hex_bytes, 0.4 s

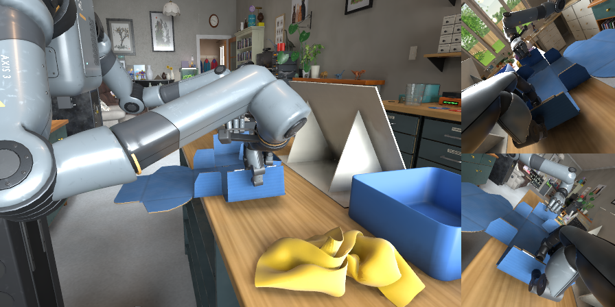R 49 224 596, -2 97 24, -8 -24 97, 0, tips 17 28 111, 24 43 105, 6 45 64, -13 42 57. L 2 224 948, 4 97 -23, -18 23 96, 0, tips 18 -29 110, 24 -44 106, 6 -44 63, -14 -43 57. Base. Camera 1096, 0 27 96, 100 1 0

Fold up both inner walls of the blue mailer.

8099D06CF94F802803FF48008008008017EF7E68008008007FE80F7EE81262D6D26BC8027F4FE6800800800800800800800800800800800800800800800
